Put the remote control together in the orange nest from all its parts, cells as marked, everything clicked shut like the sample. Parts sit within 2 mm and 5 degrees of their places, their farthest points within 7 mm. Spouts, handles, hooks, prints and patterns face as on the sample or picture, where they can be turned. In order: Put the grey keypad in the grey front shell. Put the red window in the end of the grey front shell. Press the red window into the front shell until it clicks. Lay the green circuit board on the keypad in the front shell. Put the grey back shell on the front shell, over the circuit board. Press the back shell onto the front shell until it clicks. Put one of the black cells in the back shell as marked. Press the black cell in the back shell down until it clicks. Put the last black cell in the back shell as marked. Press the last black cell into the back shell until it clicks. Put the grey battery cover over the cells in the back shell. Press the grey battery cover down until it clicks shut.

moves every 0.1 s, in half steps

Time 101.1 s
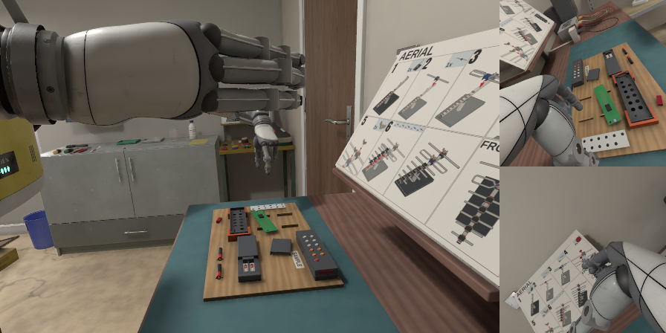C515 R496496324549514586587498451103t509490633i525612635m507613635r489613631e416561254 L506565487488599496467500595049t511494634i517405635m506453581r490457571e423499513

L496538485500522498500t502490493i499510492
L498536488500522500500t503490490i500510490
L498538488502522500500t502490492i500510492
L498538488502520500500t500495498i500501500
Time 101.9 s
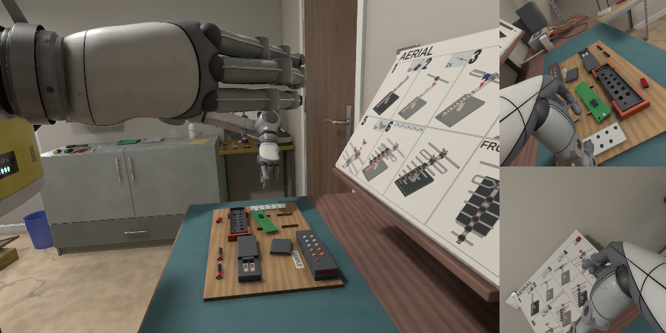C515 R496496324549514586587498451103t509490633i525612635m507613635r489613631e416561254 L507580483488599499491500600029t514482623i517420624m506453579r490456571e432510503

Lt501497499i500501500
L496500499500500500500t500498500i501503499
Lt500493499i501509497m500500498r500500498
Lt500499500i499500500m500499500r500501500
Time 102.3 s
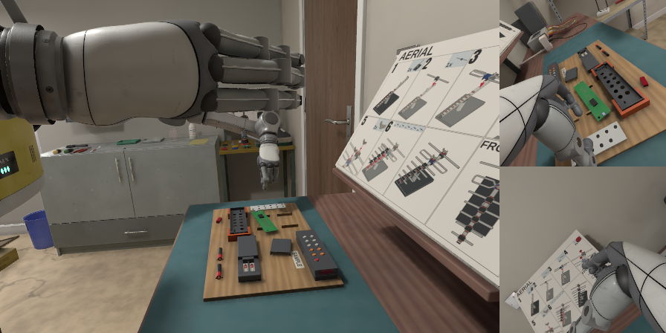C515 R496496324549514586587498451103t509490633i525612635m507613635r489613631e416561254 L507580483488599499492500600022t515477622i518425622m506453579r490456570e432510503

L496502499t500499499i500499500
L498522500t500502500i499495501m500500501
L498546500
L498560500
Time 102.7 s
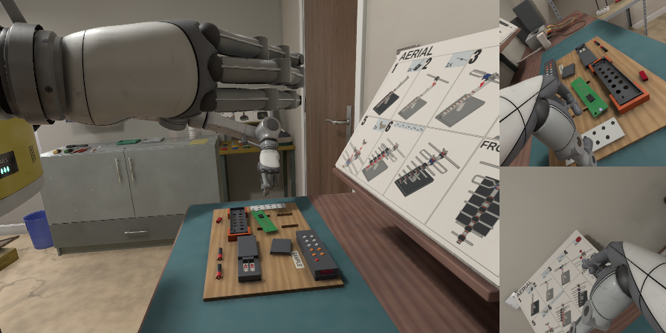C515 R496496324549514586587498451103t509490633i525612635m507613635r489613631e416561254 L507587483488599499492500600025t515478622i517421623m506453580r490457571e433514501

L498562500
L496548499
L496528499
L496518499
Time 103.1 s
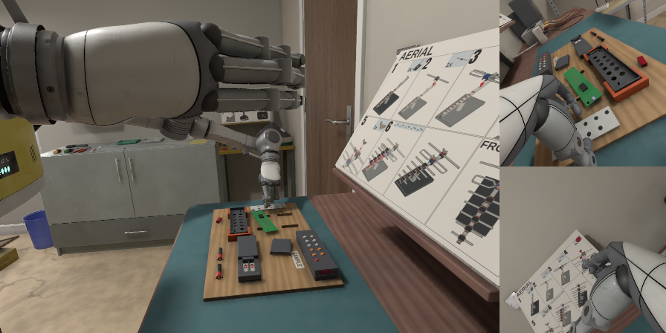C515 R496496324549514586587498451103t509490633i525612635m507613635r489613631e416561254 L507597483488599499492500600025t515478622i517421623m506453580r490457571e435521496

L496514499
L496508499
L496504499
hold
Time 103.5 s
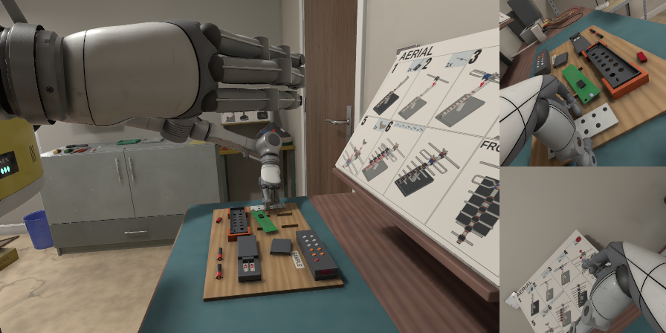C515 R496496324549514586587498451103t509490633i525612635m507613635r489613631e416561254 L507599483488599499491500600025t515478622i517421623m506453580r490457571e435523495

L496500499
L496498499t500498500i500501500
Lt501495500i501505500
Lt501495500i501508501
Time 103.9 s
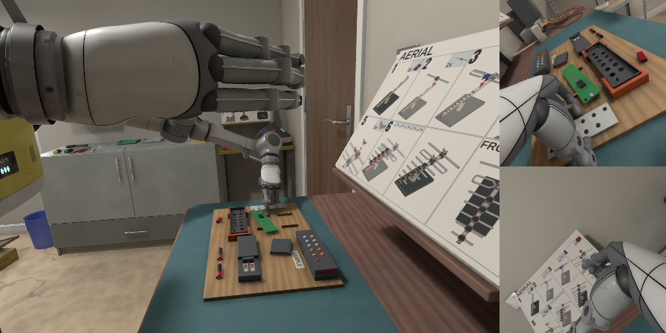C515 R496496324549514586587498451103t509490633i525612635m507613635r489613631e416561254 L507599483488599499492500600021t515475622i517423623m506453580r490457571e435523495

Lt501495500i501504501
Lt500499500i499500500
Lt500496499i500502498m500500499r500499499
Lt500495499i500504498m500500497r500500497
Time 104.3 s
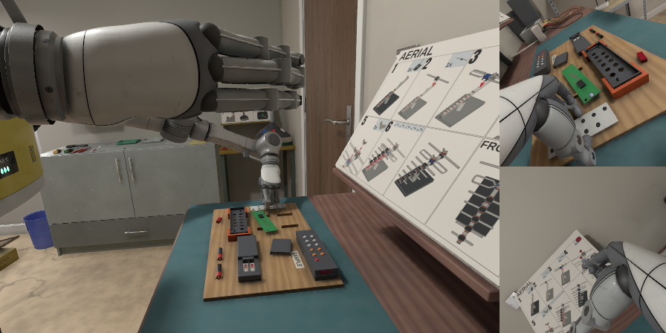C515 R496496324549514586587498451103t509490633i525612635m507613635r489613631e416561254 L507599483488599499492500600019t516474622i517425623m506453579r490457571e435523495

L496496499t500495499i501505499m500500496
L496488499t500495499i501505499r500500497
L496472499t500495499m500500497r500500497
L496456499t500495499m500500497
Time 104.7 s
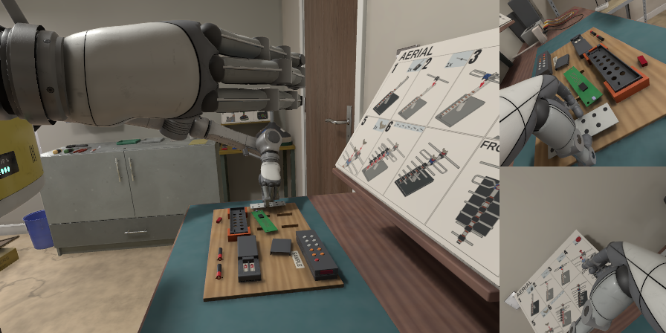C515 R496496324549514586587499451103t509490633i525612635m507613635r489613631e416561254 L507595483488599499492500600017t516473622i518426623m506453575r490457567e435521496

L496452501t500495499i500505499r499499498
L496458499
L496470499
L496484499
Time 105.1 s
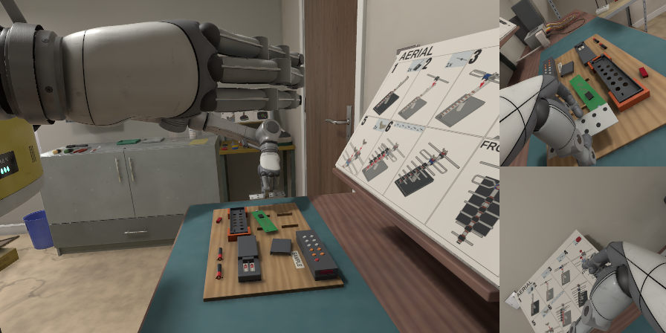C515 R496496324549514586587498451103t509490633i525612635m507613635r489613631e416561254 L507587483489599499492500600017t516472622i517426624m506453573r489456565e433515500

hold
hold
L487494490496484489500
L475490478492468476500
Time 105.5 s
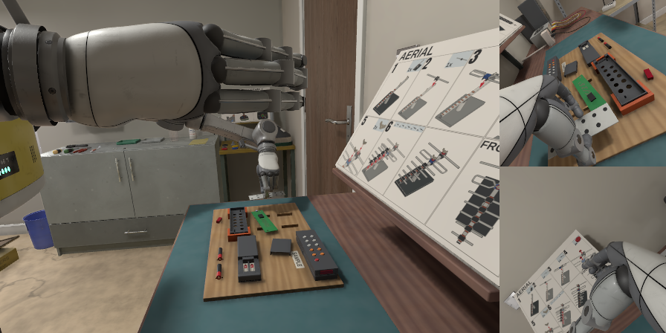C515 R496496324549514586587499451103t509490633i525612635m507613635r489613631e416561254 L506587481494600497484502599017t516472622i517426624m506453573r489456565e430514504

L464484472485454465500
L457482463478444462500e368502591
L458484459472440469500
L462490458469440477500
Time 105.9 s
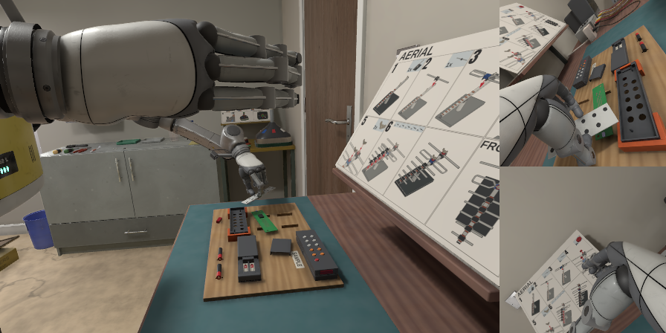C515 R495496325549514586587498451103t509490633i525612635m507613635r489613631e416561254 L499584472521597485449524582017t516472622i517426624m506453573r489456565e403513523

L466500458469442491500
L466506456469442503500
L467510454473442516500
L467510452476444525500
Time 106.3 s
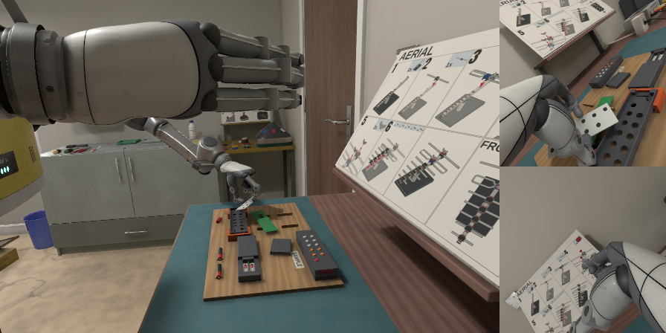C515 R496496325549514586587498451103t509490633i525612635m507613635r489613631e416561254 L493586462524594476418533546017t516472622i517426624m506453573r489456565e392515528

L471504451479444531500
L473502455484442536500
L475506464492446537500
L476512472499456534500
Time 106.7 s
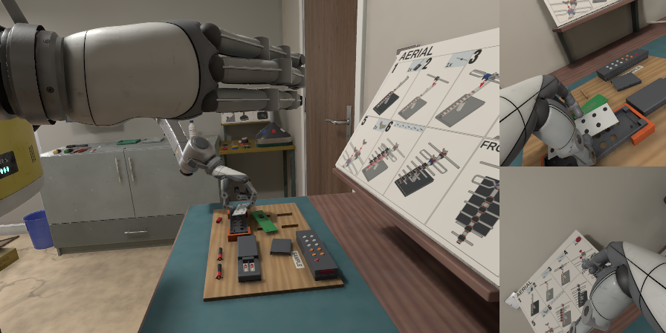C515 R496496324549514586587498451103t509490633i525612635m507613635r489613631e417561254 L487587453510595472401512505017t516472622i517426624m506453573r489456565e405497524

L483516481500470524500
L488514488502482514500
L493508493
hold
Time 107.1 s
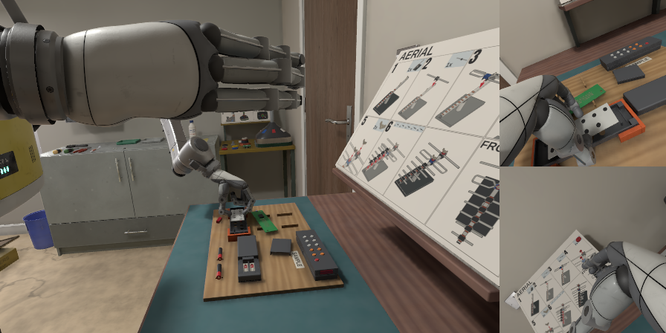C515 R496496324549514586587498451103t509490633i525612635m507613635r489613631e416561254 L484590451504596473400502493017t516472622i517426624m506453573r489456565e412493520

L500498500
L500496500500500500500
hold
hold
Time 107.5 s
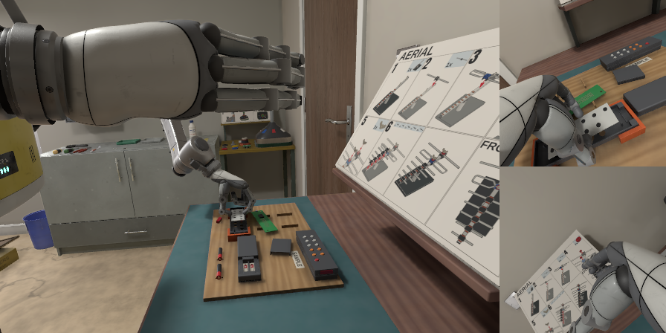C515 R496496324549514586587498451103t509490633i525612635m507613635r489613631e416561254 L485590450504596473400502493017t516472622i517426624m506453573r489456565e412493520

L498506502502500500500
L498512502
L498512500502500500500
L498510500
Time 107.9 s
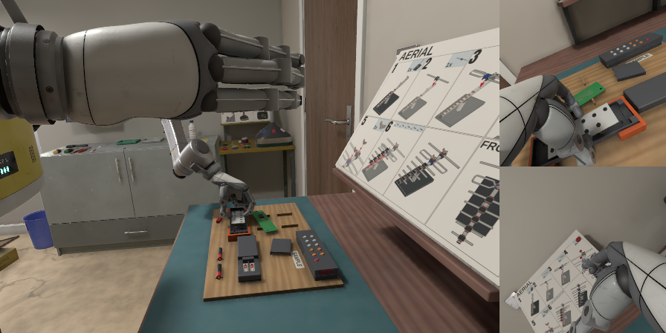C515 R496496324549514586587498451103t509490633i525612635m507613635r489613631e416561254 L485593451504597474400502493017t516472622i517426624m506453573r489456565e413494520

L498506500
L498502500t500495499m500499499r500499499
Lt500498499i500503498m500500501r500500501
Lt500502500i500499499m500500505r501501504
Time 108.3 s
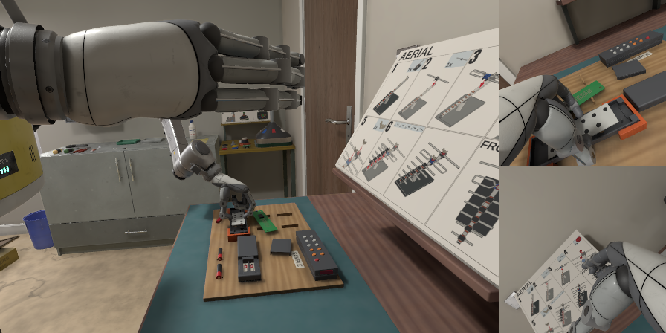C515 R496496324549514586587498451103t509490633i525612635m507613635r489613631e416561254 L485593451504597474400502493018t516473622i517426623m506453574r489455565e413495520

L498500500t499504500i499496500m500500506r500501506
Lt499505500i499495500m500500506r500501505
Lm500500503
Lt500504500i500498500
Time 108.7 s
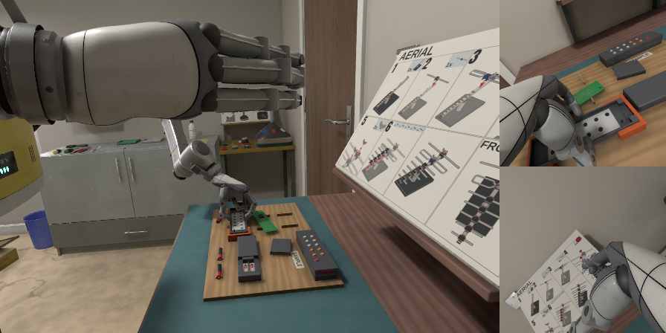C515 R496496324549514586587498451103t509490633i525612635m507613635r489613631e416561254 L485593451504597474400502493024t515477621i517421623m506453580r489457571e413495520

Lt499503501
hold
L496492501
L496484501
L497476506
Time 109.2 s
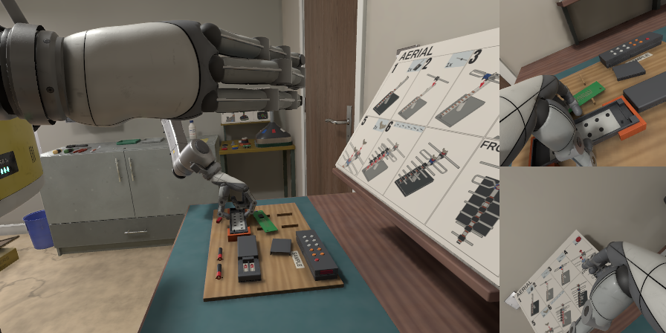C515 R496496324549514586587498451103t509490633i525612635m507613635r489613631e416561254 L485592451503597474400502493026t515479623i517421623m506453580r489457571e413494520

L499472508t500499500
L499478508
L497488506
L498494502
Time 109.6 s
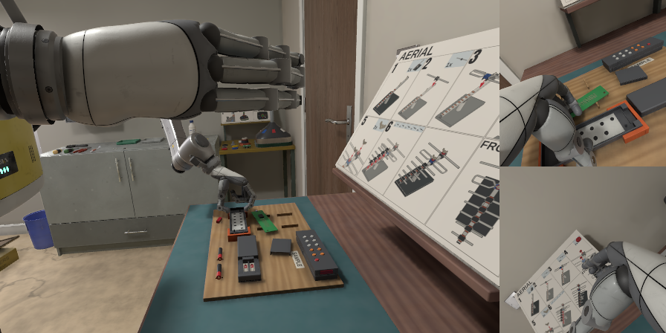C515 R496496324549514586587498451103t509490633i525612635m507613635r489613631e416561254 L484588452504597474400502493025t515478623i517421623m506453580r489457571e411490521

hold
hold
L484490510503504494500t500498499i500501500
L468480521508508489500t501495499i500505500
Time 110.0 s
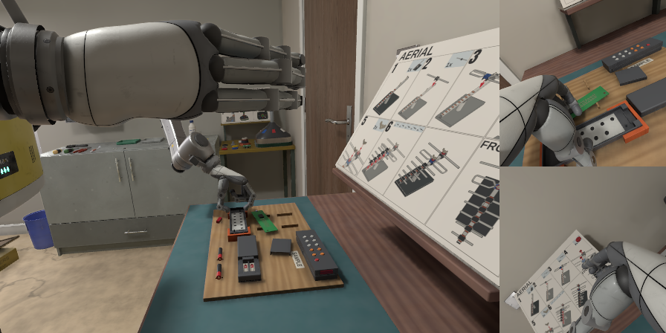C515 R496496324549514586587499451103t509490633i525612635m507613635r489613631e416561254 L484587453505597475400503494025t515478622i517421623m506453580r489457571e410490522

L452482535513514484500t502491500i501508501e445494528
L441492541513518480500t502490500i501510500e430506532
L441504539513518480500t500499500i500502499
L452510533511516483500t500494499i501507498m500500498r500500498
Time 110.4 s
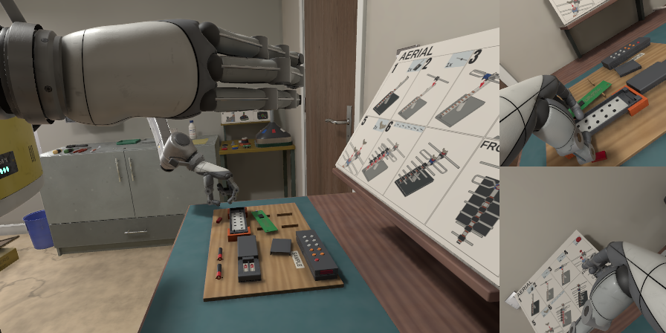C515 R495496324549514586587498451103t509490633i525612635m507613635r489613631e416561254 L473585461516597484402517507011t517469622i518430623m507453580r489457571e395491528

L470512522506510489500t500498500i500503500m500500501r501500500
L484514512503504494500t500496501m500500501r500500501
L491510505500502498500t500498500i500502500m500500501r500500501
Lt501492498i502508497m500500497r500499498
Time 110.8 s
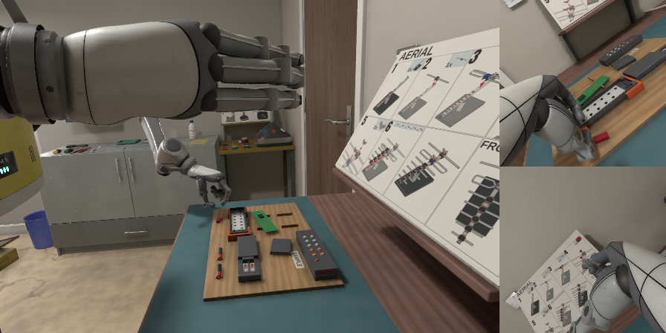C515 R496496324549514586587498451103t509490633i525612635m507613635r489613631e417561254 L469588464521597486403523512007t517466622i518432623m507453580r489457571e389494530

Lt500499500i500501500m500499500r500499500
Lt500495499i500504499m500500499r500500499
L498500498500500502500t499503501i499497502m500500502r500500501
L499514492501502508500
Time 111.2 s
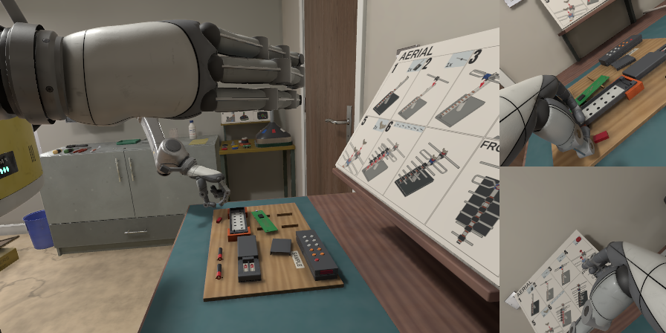C515 R495496324549514586587498451103t509490633i525612635m507613635r489613631e417561254 L469588464520597486403522512001t518462621i519436623m507453579r489456570e389494530

L500528488502502514500r500500501
L500534490502500510500
L497534491501500504500
L497528495
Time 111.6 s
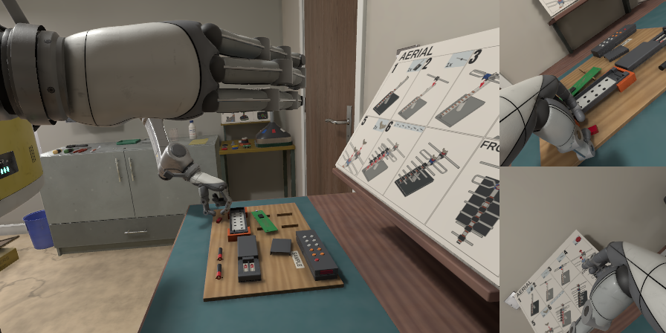C515 R496496324549514586587499451103t509490633i525612635m507613635r489613631e417561254 L469595462513598487402515513005t517464622i518434624m507453580r489456571e394497529

L496520499e511516496
L498512500e511508496
L498506500
hold
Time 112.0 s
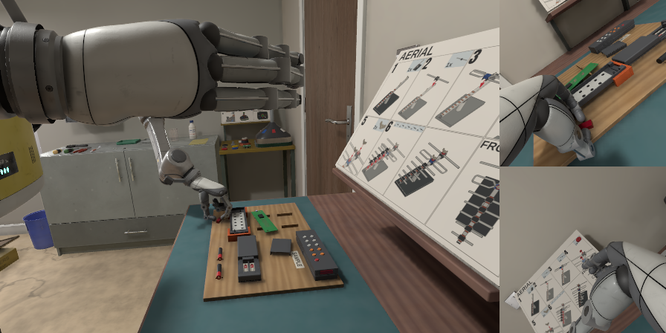C515 R496496324549514586587498451103t509490633i525612635m507613635r489613631e417561254 L469598462513598487402515513005t517464622i518434624m507453580r489456571e396499528

hold
L494496501501500504500
L491496503502502510500
L491496503503502517500
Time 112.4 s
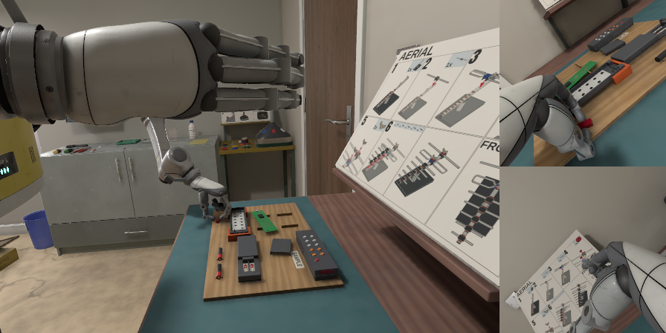C515 R496496324549514586587498451103t509490633i525612635m507613635r489613631e417561254 L468598462509599488402511514005t517464622i518434624m507453580r489456571e397497528

L494496501503502519500
L498498500502502514500
L500500502501500508500
L500500502
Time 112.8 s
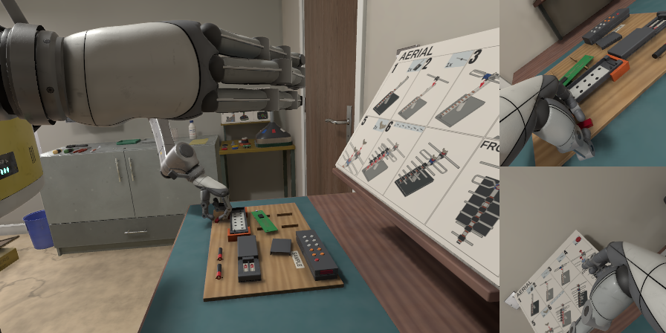C515 R496496324549514586587499451103t509490633i525612635m507613635r489613631e417561254 L467598463499599489401500515005t517465622i518434624m507453580r489456571e401492526

hold
hold
Lt500499500i500502500
Lt501495500i501505500
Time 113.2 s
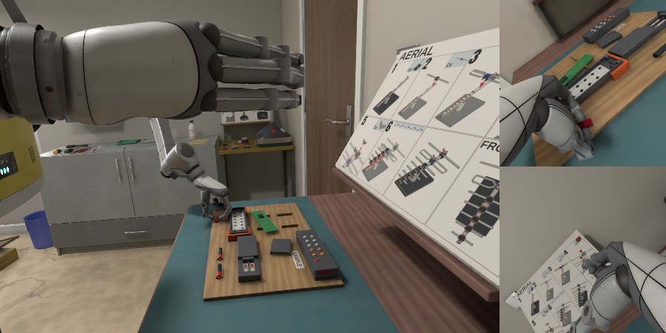C515 R496496324549514586587498451103t509490633i525612635m507613635r489613631e417561254 L467598463498599489401500515005t517464622i519434624m507453580r489456571e402492526

hold
Lt501495500i501505500
Lt501495500i499500500
Lt500498499i500503498m500500499r500500499
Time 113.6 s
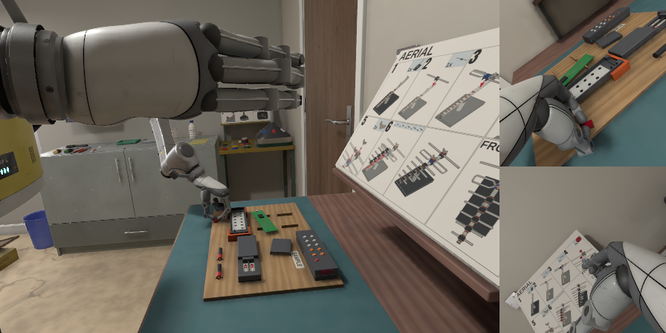C515 R496496324549514586587498451103t509490633i525612635m507613635r489613631e417561254 L467598463499599489401500515000t518460623i519438624m507453580r489456571e402492526

Lt500498499m500500497r500500497
L498496500t500498499i501506498m500500496
L498490500t500497499i500504499r500500497
L498474500t500496499m500500497r500500497
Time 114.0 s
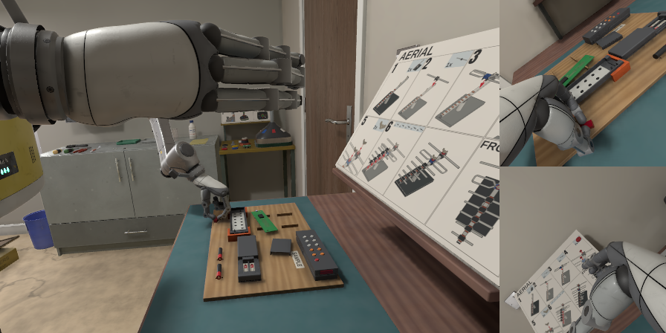C515 R496496324549514586587498451103t509490633i525612635m507613635r489613631e417561254 L467597463498599489401500515000t518460623i519439624m507453576r489456568e401491526

L498460500
L498454502
L498460500m500499498r500499499
L498474500
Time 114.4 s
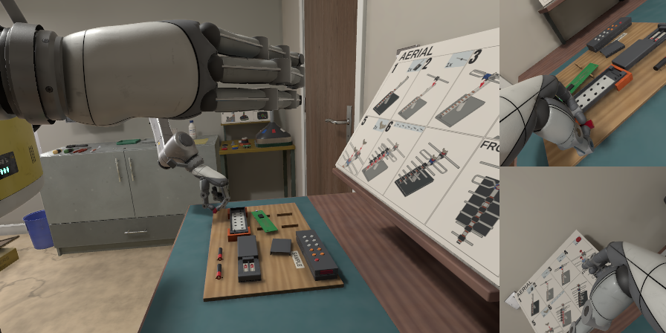C515 R495496324549514586587498451103t509490633i525612635m507613635r489613631e417561254 L467589463499599489401500515000t518460623i519439624m507453574r489456566e399484526

L498486500e498494500
Le498500502
hold
L498498500
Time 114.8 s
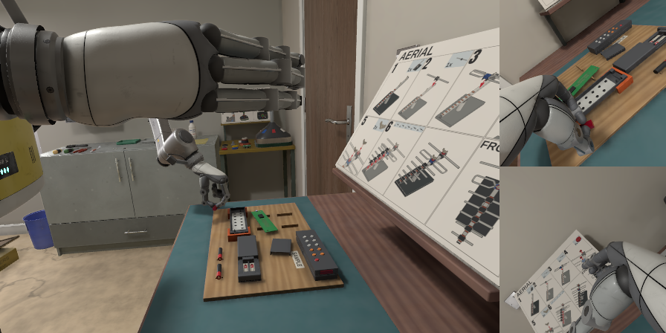C515 R496496324549514586587498451103t509490633i525612635m507613635r489613631e417561254 L467587463498599489401500515000t518460623i519439624m507452573r489455565e398483526

hold
L498498498502502500500
L506494487502516500500
L514488474504530499500
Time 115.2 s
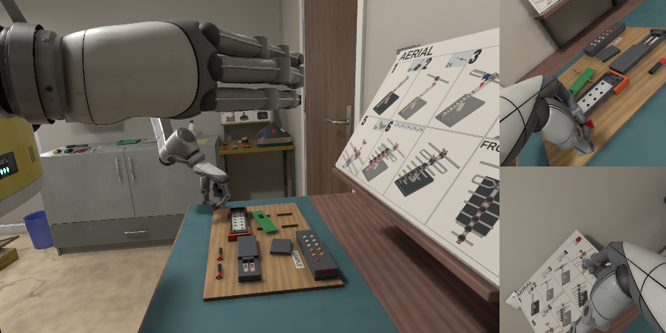C515 R495496324549514586587498451103t509490633i525612635m507613635r489613631e417561254 L468586461498599490403500523000t518460623i519439624m507452573r489455565e400482525

L522490461504544499500
L530494452506556499500
L532496448507560497500
L530498448505558497500
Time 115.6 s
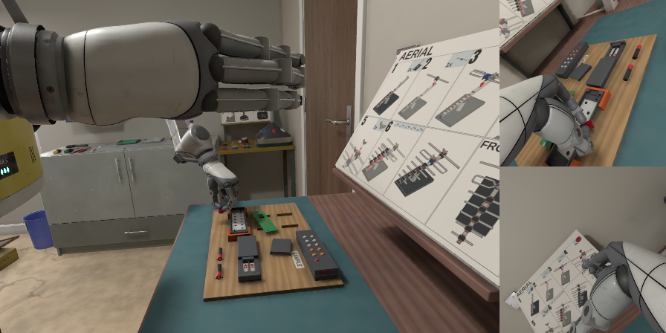C515 R496496324549514586587499451103t509490633i525612635m507613635r489613631e417561254 L475586451496600496420499560000t518460623i519439624m507452573r489455565e412478519

L528500448505558497500
L528502448505560497500
L528504448505560495500
L528506450503558494500
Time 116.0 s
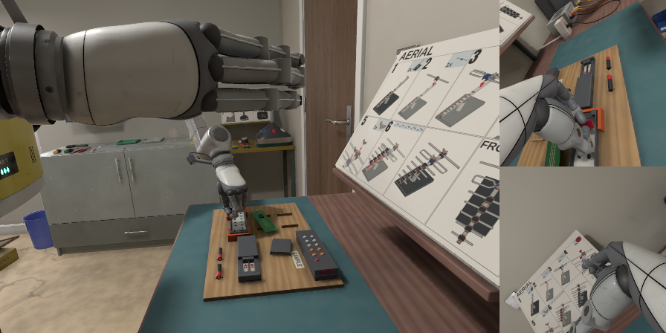C515 R496496324549514586587498451103t509490633i525612635m507613635r489613631e417561254 L482587439499600501455498589000t518460623i519439624m507452573r489455565e426477508

L523510455501550494500
L518512464501542496500
L512512478501530496500t500496499
L506512487500516498500t500496499
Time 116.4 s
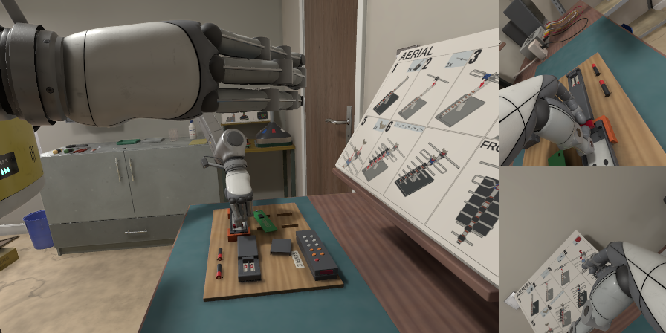C515 R496496324549514586587499451103t509490633i525612635m507613635r489613631e417561254 L486590432502600502482498598000t518460623i519439624m507452573r489455565e435481500

L501508494500506500500t500496498
Lt500496498
Lt500496498
Lt499496499
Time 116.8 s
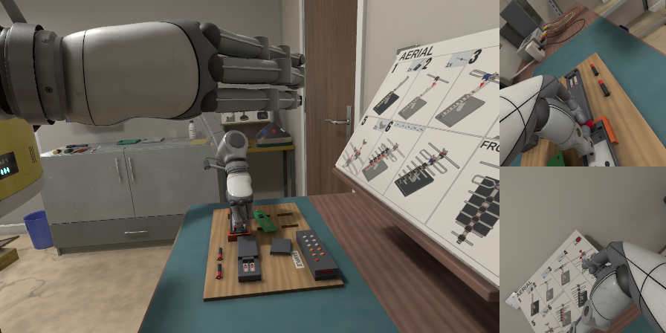C515 R496496324549514586587498451103t509490633i525612635m507613635r489613631e417561254 L486590432502600502484498599000t518460622i519439624m507452573r489455565e436482499

Lt499496499
Lt499496499
L497498504t499496498
Lt499496498
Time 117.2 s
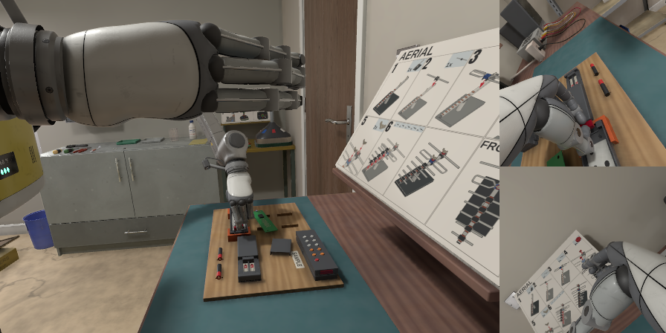C515 R496496324549514586587499451103t509490633i525612635m507613635r489613631e417561254 L486590432502600502484498599000t518460622i519439624m507452573r489455565e436482499

Lt499496498
Lt499496499
Lt499496499
Lt499496499
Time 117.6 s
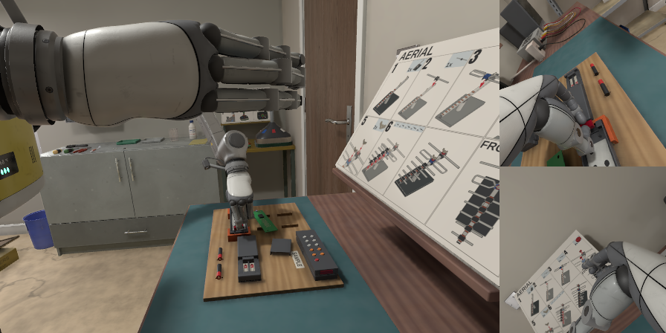C515 R496496324549514586587499451103t509490633i525612635m507613635r489613631e417561254 L486590432502600502483498599000t518460623i519439624m507452573r489455565e436482499

L500502502500502500500t499496498
L500508502498506502500t499496498
L498508502497506504500t499496498
L498506500498504502500t499496499
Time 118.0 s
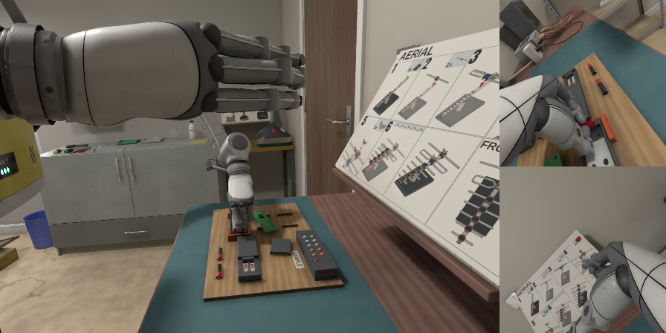C515 R496496324549514586587499451103t509490633i525612635m507613635r489613631e417561254 L487592432500600501487499599000t518460622i519439624m507452573r489455565e437484499

L498504500t499496499
L496502501500500502500t499496499
L498502502500500512500t499496499
L502506500499500522500t499496498e522512473
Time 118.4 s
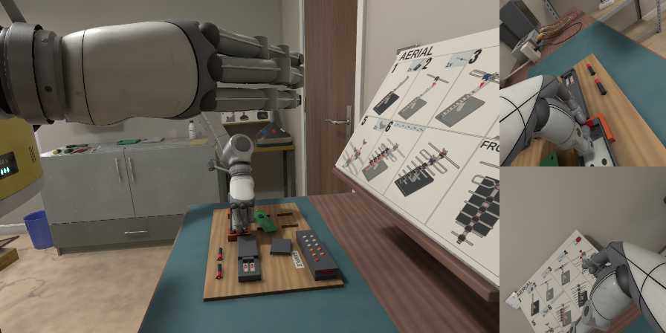C515 R495496324549514586587498451103t509490633i525612635m507613635r489613631e417561254 L486593432494600500487499599000t518460623i519439624m507452573r489455565e438484497

L504508501499500522500t499496498
L502506500t499496498
L498502500t499498499i500502499
Lt500500501i500500501
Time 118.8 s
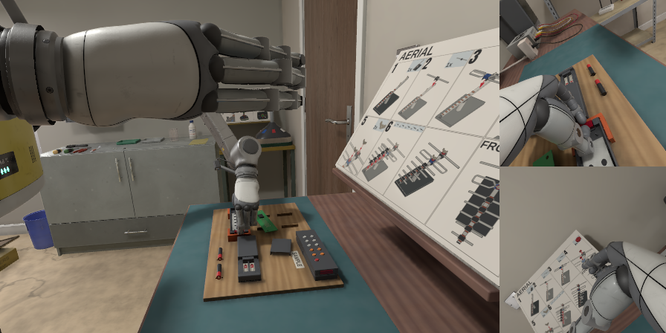C515 R496496324549514586587498451103t509490633i525612635m507613635r489613631e416561254 L487594432487599500487499599000t518460622i519439624m507452573r489455565e441486494

Li500499500
L498502502t500501500
Lt500502500i500498500
Li500498500
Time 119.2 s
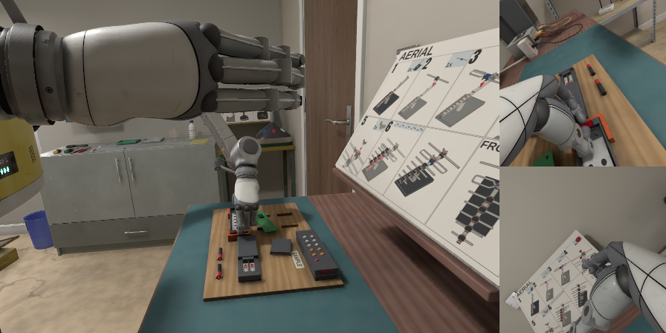C515 R496496324549514586587499451103t509490633i525612635m507613635r489613631e416561254 L487594432487599500487499599000t518461622i519438624m507452573r489455565e441486494

Lt499504500i499496500
hold
L498492502t500502500
L498478502i499497501
